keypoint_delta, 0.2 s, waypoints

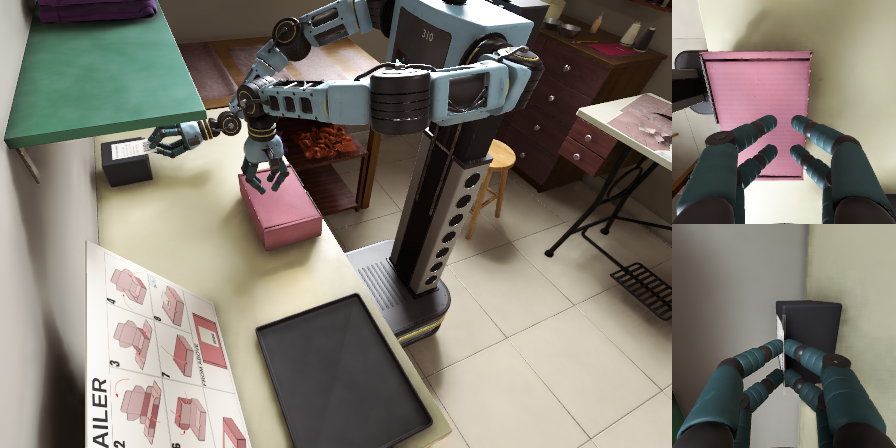R -479 640 927, -90 14 -41, 13 99 5, 0, tips 19 -6 130, 19 5 130, -19 5 130, -19 -6 130. L -127 581 708, 0 100 0, -91 0 -41, 14, tips 19 15 131, 19 -15 131, -19 -15 131, -19 15 131. Base. Camera 1517, 5 71 71, 100 -7 0

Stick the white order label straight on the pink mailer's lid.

R502475500t500508496i500486493m500486493r500514493 L500500500496500498505500502t500500500i500500500m500500501r500500500 B500500500
